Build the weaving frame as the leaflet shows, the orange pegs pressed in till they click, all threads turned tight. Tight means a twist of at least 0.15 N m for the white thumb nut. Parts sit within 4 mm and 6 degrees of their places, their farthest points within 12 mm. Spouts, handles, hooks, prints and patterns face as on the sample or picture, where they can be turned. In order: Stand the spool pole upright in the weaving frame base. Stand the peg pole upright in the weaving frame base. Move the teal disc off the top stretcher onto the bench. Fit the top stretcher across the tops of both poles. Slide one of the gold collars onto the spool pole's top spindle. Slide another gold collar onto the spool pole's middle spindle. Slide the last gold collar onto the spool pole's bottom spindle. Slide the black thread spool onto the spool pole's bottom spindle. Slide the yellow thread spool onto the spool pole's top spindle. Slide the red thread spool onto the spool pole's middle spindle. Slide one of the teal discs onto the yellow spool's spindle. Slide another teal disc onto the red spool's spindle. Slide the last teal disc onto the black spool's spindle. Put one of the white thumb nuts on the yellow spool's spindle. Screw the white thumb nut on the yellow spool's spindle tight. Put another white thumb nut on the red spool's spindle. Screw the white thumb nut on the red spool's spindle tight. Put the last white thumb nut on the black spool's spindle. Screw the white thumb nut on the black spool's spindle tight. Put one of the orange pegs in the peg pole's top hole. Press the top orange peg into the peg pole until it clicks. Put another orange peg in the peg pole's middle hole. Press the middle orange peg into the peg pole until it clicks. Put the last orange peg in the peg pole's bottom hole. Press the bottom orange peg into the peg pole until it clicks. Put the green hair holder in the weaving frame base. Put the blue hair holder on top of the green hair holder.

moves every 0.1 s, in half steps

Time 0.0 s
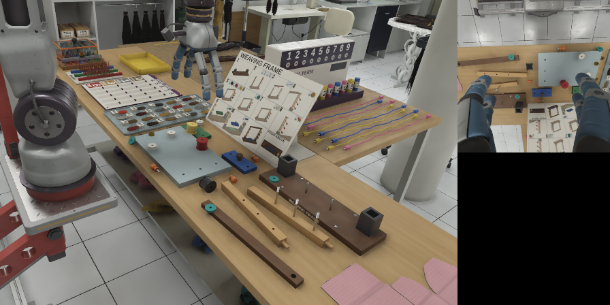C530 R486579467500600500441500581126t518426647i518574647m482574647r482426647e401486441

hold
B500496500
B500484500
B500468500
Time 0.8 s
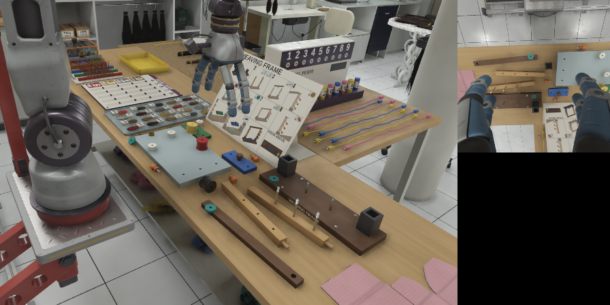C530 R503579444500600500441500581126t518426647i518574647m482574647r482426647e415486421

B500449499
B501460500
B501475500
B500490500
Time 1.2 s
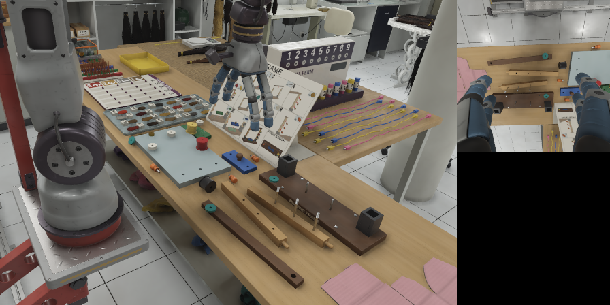C530 R512579432500600500441500581126t518426647i518574647m482574647r482426647e426486407

hold
hold
hold
hold
hold
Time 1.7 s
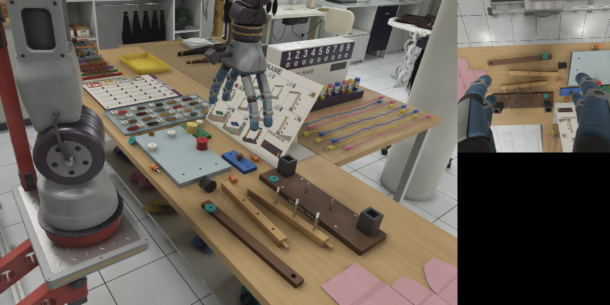C530 R512579432500600500441500581126t518426647i518574647m482574647r482426647e426486407

E508500
E530502
E556503
E569504
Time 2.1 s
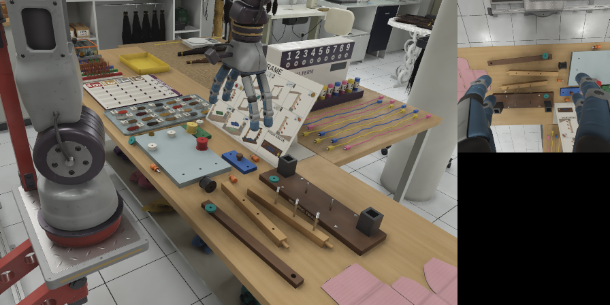C530 R512579432500600500441500581126t518426647i518574647m482574647r482426647e426486406

E559503
hold
hold
hold
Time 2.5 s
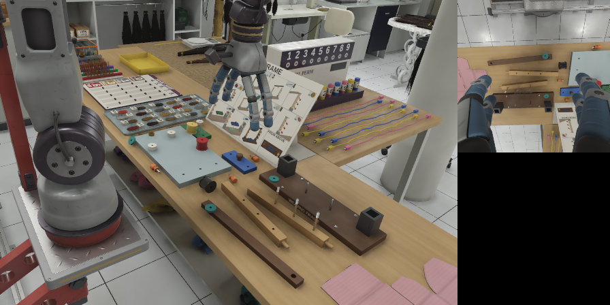C530 R512579432500600500441500581126t518426647i518574647m482574647r482426647e426486406

hold
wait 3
R502502501500504500500t500503500i500497500m500497500r500503500
R504502502500512500500t500507500i500493500m500493500r500507500
R508506501500530500500t500510500i500491500m500491500r500509500
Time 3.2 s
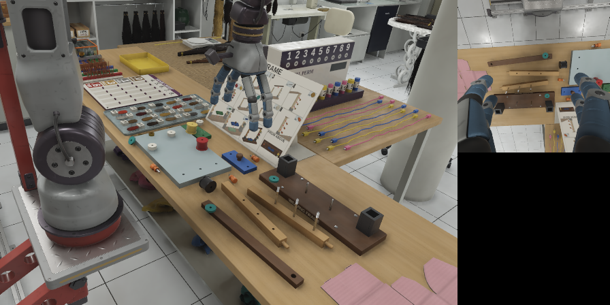C530 R513580432500600500444500583124t518430647i518570647m482570647r482430647e427486407

R514512503501546498500t500510500i500490500m500490500r500510500
R517516505501556498500t500509500i500490500m500490500r500510500
R517516505501562498500t500507500i500489500m500489500r500511500
R518516503501564498500t500505500i500489500m500489500r500511500
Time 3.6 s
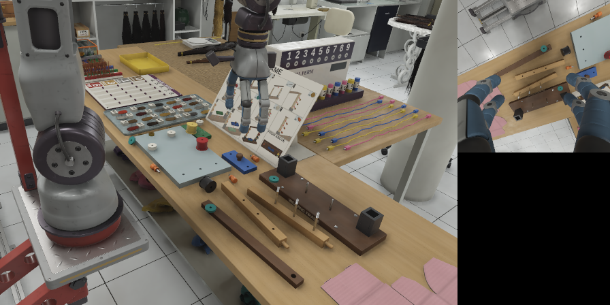C530 R516583433501600500481500598099t518442647i518557647m482557647r482443647e430486408

R518518503502564501500t500505500i500489500m500489500r500511500
R519520506502566501500t500506500i500489500m500489500r500511500
R519520506501566498500t500507500i500489500m500489500r500511500
R517518505501564498500t500508500i500489500m500489500r500511500
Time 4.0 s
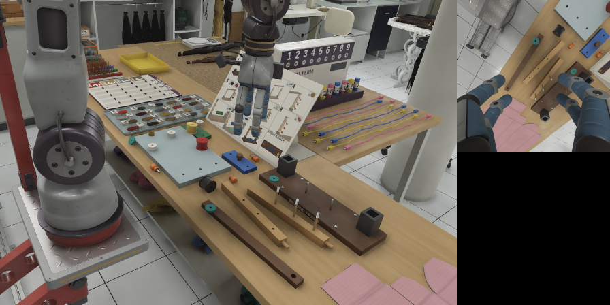C530 R520587434501600500529499596079t518449647i518544647m482544647r482456647e436486409

R517520505502564501500t500509500i500489500m500489500r500511500
R517522505502564501500t500509500i500488500m500488500r500512500
R518522503500566500500t500509500i500495500m500495500r500505500
R520522504500566500500t500509500i500495500m500495500r500505500
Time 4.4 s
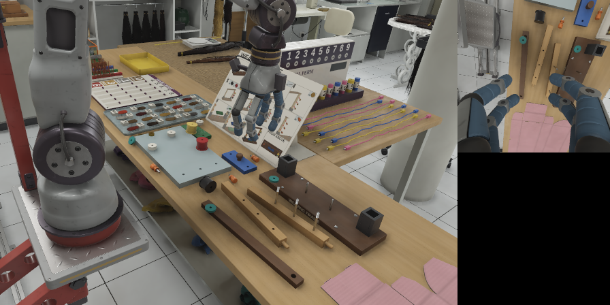C530 R524591435501600500571499571055t518460647i518532647m482532647r482468647e441486411

R519522506503564499500t500509500
R517524505503564499500t500505500
R518524503500564500500
R520526504500564500500t500506499i500491498m500491498r500509498
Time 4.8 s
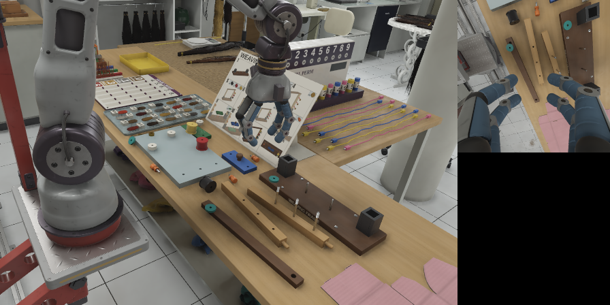C530 R528596436501600500595499530046t518468647i518530647m482530647r482470647e447487413

R519526506502566501500t500503500i500499500m500499500r500501500
R517526505502566501500t500502500i500501500m500501500r500499500
R519526506500564500500
R519526506500564500500
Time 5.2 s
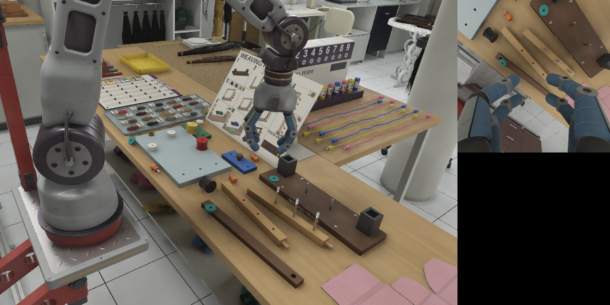C530 R532602437501600500598499482041t518471647i518528647m482528647r482472647e454489414

R517528505502564501500
R518530503502566501500
R520530504500566500500
R519530506500564500500
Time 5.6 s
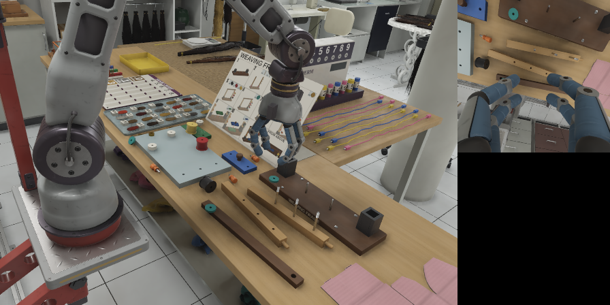C530 R536608438501600500578500438041t518471647i518529647m482529647r482471647e461491416

R517530505500564500500
R518532503500564500500
R520532504500566500500
R519532506500566500500
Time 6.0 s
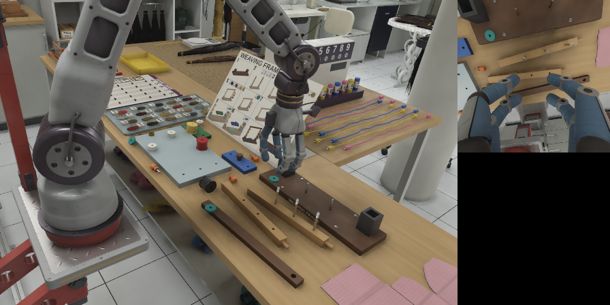C530 R540615439500600500540500408041t518471647i518529647m482529647r482471647e468493418

R517532505500564500500
R517534505500564500500
R519534506500564500500
R519536506500564500500
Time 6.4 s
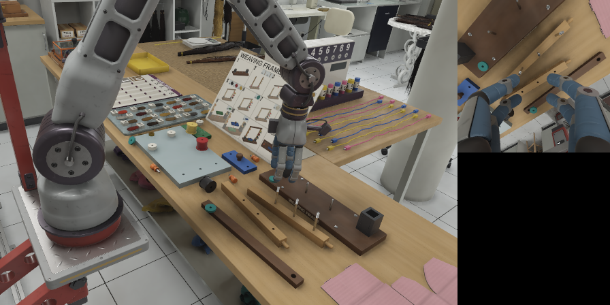C530 R544622440500600500493500400041t518471647i518529647m482529647r482471647e476497420

R518536503500566500500
R518536503500566500500
R519536506501564498500
R517536505501560498500
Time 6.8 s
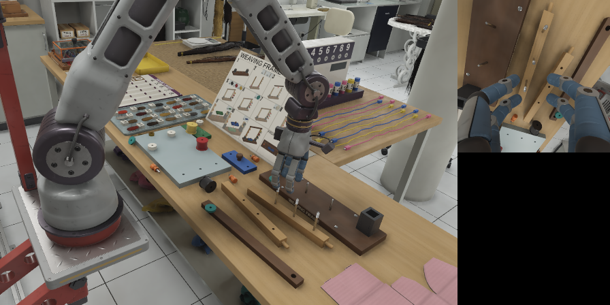C530 R548630441500600500447500415041t518471647i518529647m482529647r482471647e483501422

R516532504500552500500
R510522502500536500500
R506510502500520500500
hold
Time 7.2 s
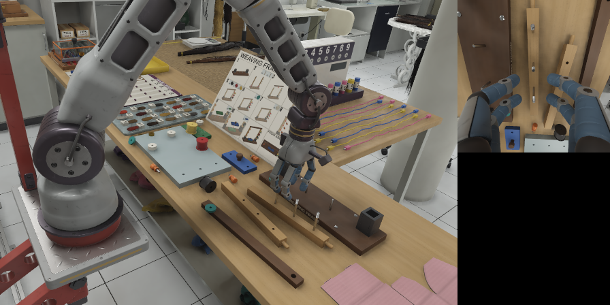C530 R550635442500600500425500433041t518471647i518529647m482529647r482471647e487504424

R500502500
hold
hold
R500508500
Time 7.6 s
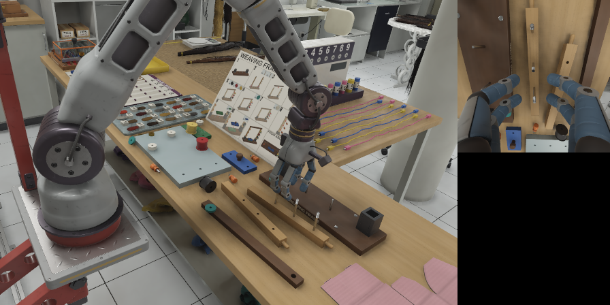C530 R550635442500600500425500434041t518471647i518529647m482529647r482471647e487504424

R500522500
R499542502
R498558504
R498566504
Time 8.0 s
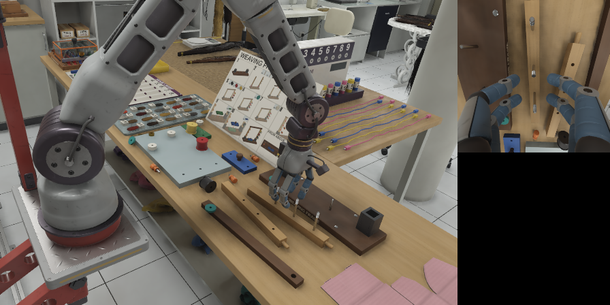C530 R550643442500600500425500434041t518471647i518529647m482529647r482471647e492507425

R497562501
R499550502
R500538500
R500524500
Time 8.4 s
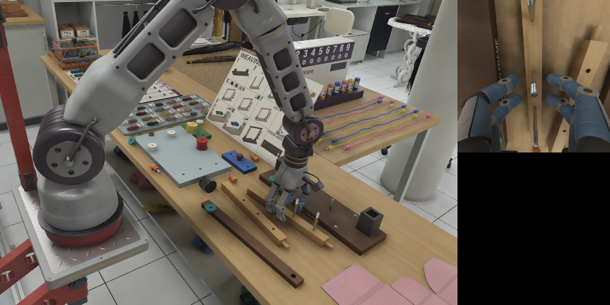C530 R550655442500600500425500434041t518471647i518529647m482529647r482471647e499513427

R500512500
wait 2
R500500500
hold
Rt500502500i500498500m500498500r500502500
Rt500506500i500495500m500495500r500505500
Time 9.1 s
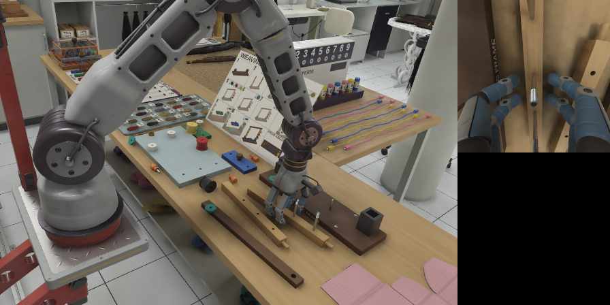C530 R550656442500600500425500434041t518472647i518528647m482528647r482472647e500514428

Ri500495500m500495500r500505500
Rt500506500i500495500m500495500r500505500
Rt500506500i500495500m500495500r500505500
Rt500506500i500495500m500495500r500505500
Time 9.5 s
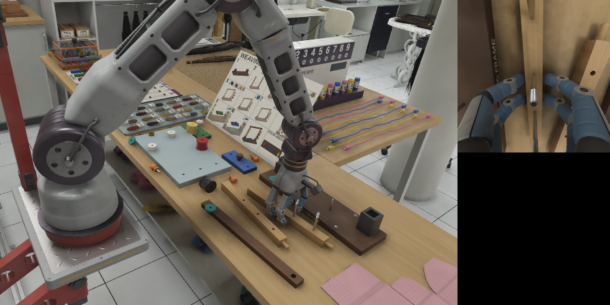C530 R550656442500600500425500434027t518479647i518522647m482522647r482478647e500514428

Rt500506500i500495500m500495500r500505500
Rt500506500i500495500m500495500r500505500
Rt500500499i500499500m500499500r500505500
Rt500502499i500498499m500498499r500501499
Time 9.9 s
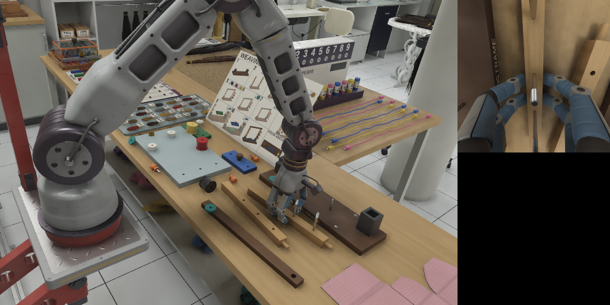C530 R550656442500600500425500434022t518482647i518520647m482520647r482482647e500514428

Rt500517492i500476490m500477490r500521490
Rt500532483i500458475m500458475r500540475
Rt500540473i500448460m500448460r500550461
Rt500539474m500449461r500549462
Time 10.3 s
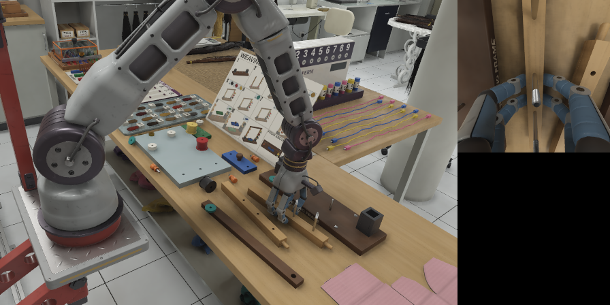C530 R550656442500600500425500434017t518485646i518518646m482518646r482485645e500514428

Rt500538475i500449461r500548463
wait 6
R499496502
R499492502
R500480500
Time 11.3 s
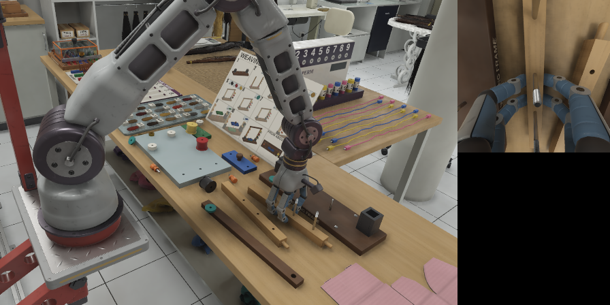C530 R550655442500600500425500434017t519486646i518518646m482518646r482485645e499514428

R501468498
R503444499499498497500
R504428500501494492500
R512424496501486481500
